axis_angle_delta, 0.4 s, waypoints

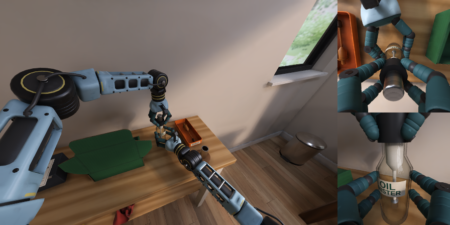R 553 140 66, 62 78 -5, 78 -62 0, 45, tips 18 -29 130, 19 32 131, -19 33 131, -19 -30 131. L 557 142 150, 0 0 -100, -57 82 0, 22, tips 19 18 130, 19 -20 130, -19 -15 130, -19 14 130. Base. Camera 139 17 537, 78 15 -61, 19 -98 0

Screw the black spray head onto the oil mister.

right position: 0.0 0.0 0.0; rotation: 0.93 0.34 -0.14 0.1; gripper: 3.0; thumb: 0.0 3.0 -1.1; index: 0.0 -4.8 -2.5; middle: 0.0 -4.8 -2.5; ring: 0.0 4.6 -2.5
left position: 0.0 0.0 -1.1; rotation: 0.90 -0.20 -0.40 0.1; gripper: 0.7; thumb: -0.1 -2.7 -1.3; index: 0.3 4.2 -2.8; middle: 0.3 3.9 -2.7; ring: 0.3 -4.0 -3.0
base: 0.0 0.0 0.0
